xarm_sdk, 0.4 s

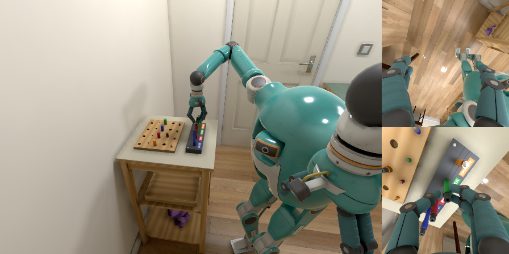R 298 -383 958, 0 1 -100, -99 -17 0, 16, tips 0 -17 146, 12 16 147, -12 15 146. L 318 371 1203, 0 0 -100, 0 -100 0, 126, tips 0 75 145, 12 -74 147, -12 -74 147. Base. Camera 562 499 1525, -21 -81 -55, -97 26 -1
right.set_servo_cartesian([297.8, -383.1, 958.3, -180.0, 0.5, -80.3])
right.set_gripper_position(108)
right.move_thumb(0.0, -17.5, 145.9)
right.move_index(11.5, 16.0, 146.7)
right.move_middle(-11.5, 15.5, 146.4)
left.set_servo_cartesian([317.6, 370.7, 1202.7, 179.9, 0.0, 0.0])
left.set_gripper_position(850)
left.move_thumb(0.0, 75.1, 145.4)
left.move_index(11.5, -74.0, 146.6)
left.move_middle(-11.5, -74.0, 146.6)
base.move(0.0, 0.0, 0.0)

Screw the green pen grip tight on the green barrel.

right.set_servo_cartesian([294.1, -381.1, 958.0, -180.1, 0.5, -25.4])
right.set_gripper_position(105)
right.move_index(11.5, 15.8, 146.8)
right.move_middle(-11.5, 15.6, 146.3)
left.set_servo_cartesian([317.5, 370.7, 1202.8, 179.9, 0.0, 0.0])
base.move(-0.1, -0.1, 0.0)
